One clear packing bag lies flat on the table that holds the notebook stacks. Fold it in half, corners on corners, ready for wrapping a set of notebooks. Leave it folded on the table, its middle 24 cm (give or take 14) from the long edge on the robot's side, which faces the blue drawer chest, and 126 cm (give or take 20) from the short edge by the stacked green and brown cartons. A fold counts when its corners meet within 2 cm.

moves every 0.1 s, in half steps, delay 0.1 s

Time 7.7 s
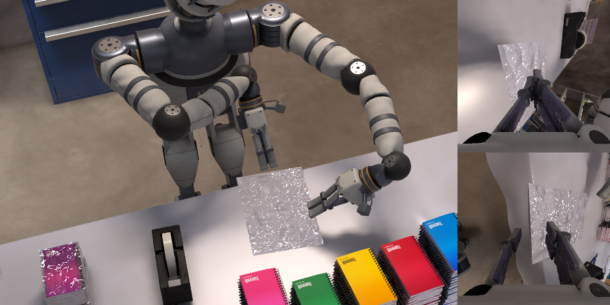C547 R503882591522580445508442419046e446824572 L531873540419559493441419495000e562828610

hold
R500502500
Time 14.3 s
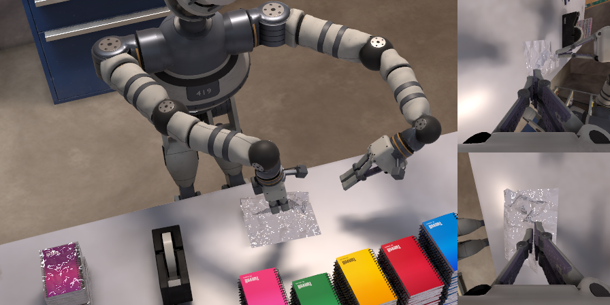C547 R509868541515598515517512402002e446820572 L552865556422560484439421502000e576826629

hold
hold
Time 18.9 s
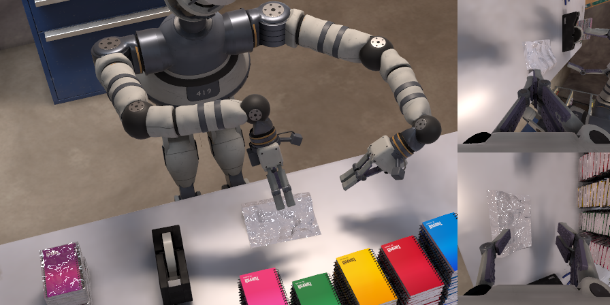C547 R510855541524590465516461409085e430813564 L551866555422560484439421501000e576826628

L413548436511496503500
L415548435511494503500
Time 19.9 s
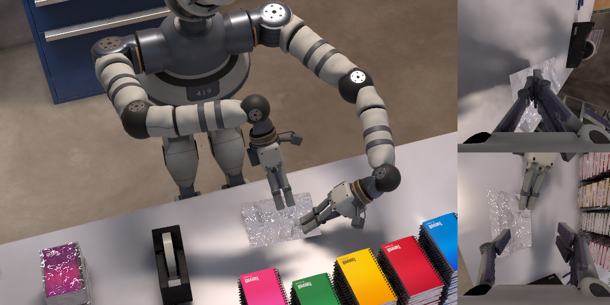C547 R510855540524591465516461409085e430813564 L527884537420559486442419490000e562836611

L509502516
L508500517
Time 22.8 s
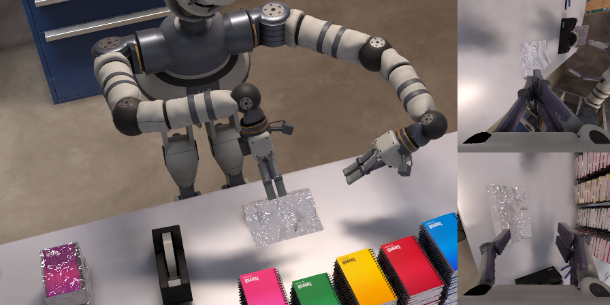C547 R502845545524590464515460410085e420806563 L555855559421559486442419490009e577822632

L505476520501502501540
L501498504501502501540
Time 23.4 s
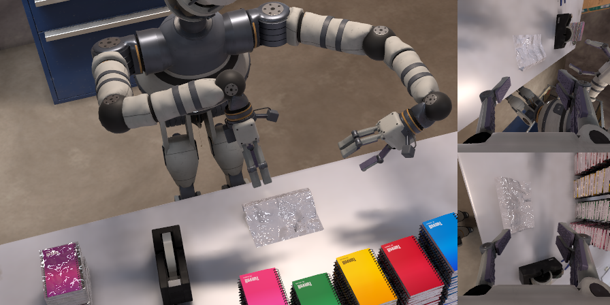C547 R497842547524590465516461409085e417805563 L556850563420559486442419490085e578821634

hold
hold
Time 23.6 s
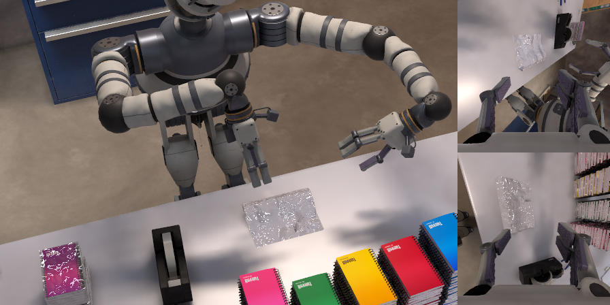C547 R497842547524591465516461409085e417805563 L556851563420559486442419490085e578821634

hold
hold
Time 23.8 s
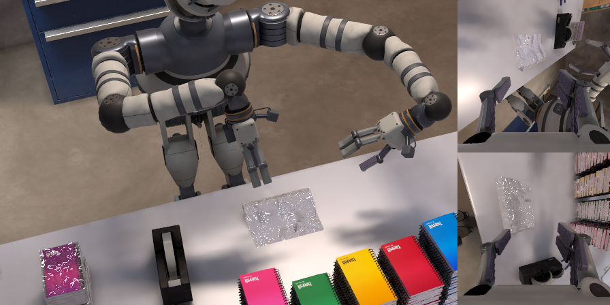C547 R497842547524591465516461409085e417805563 L556851563420559486442419490085e578821634

hold
hold
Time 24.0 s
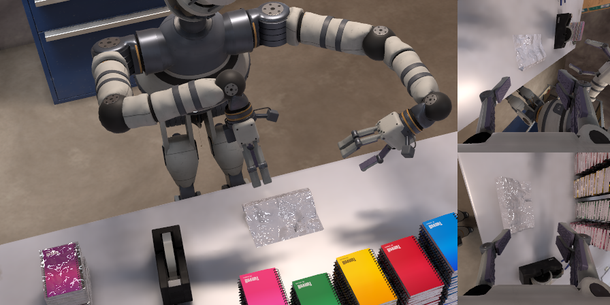C547 R497842547524591465516461409085e417805563 L556851563420559486442419490085e578821634

hold
hold
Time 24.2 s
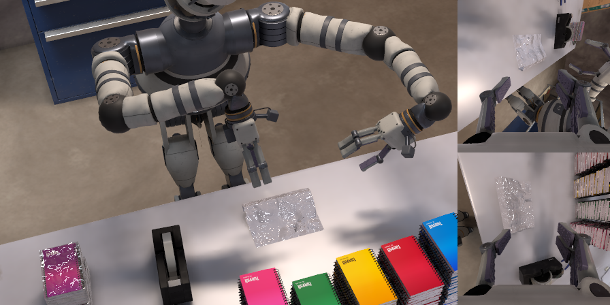C547 R497842547524591465516461409085e417805563 L556851563420559486442419490085e578821634

done
